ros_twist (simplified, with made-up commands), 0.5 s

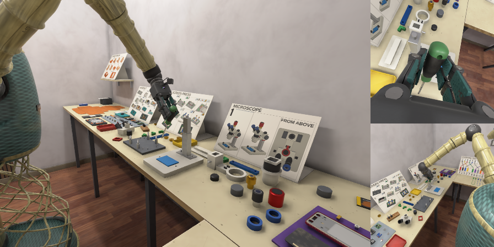R 752 -296 218, 19 -60 -78, -95 -31 0, 33. Base. Camera 461 -1110 393, 40 88 -25, 91 -41 2

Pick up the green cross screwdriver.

twist: {linear: {x: -0.046, y: -0.211, z: -0.026}, angular: {x: -0.93, y: -0.26, z: 0.00}}
gripper: {position: 0.019}
cmd_vel: {linear: {x: 0.000, y: 0.000}, angular: {z: 0.000}}
